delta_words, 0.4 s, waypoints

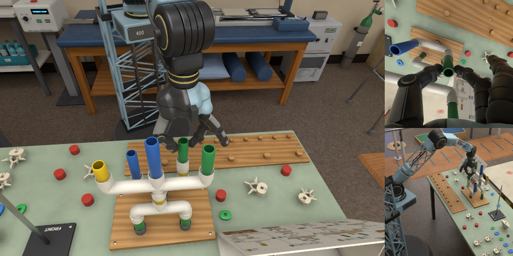R -11 424 397, 0 100 -1, 93 0 37, 25, tips 0 -26 175, 30 95 176, 0 22 178, -30 100 175. Base. Camera 1421, 2 69 73, 100 -2 0

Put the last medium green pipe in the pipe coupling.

R right 1 up 22 open 12t500491500i500510495m500509500r500508495 B500500500
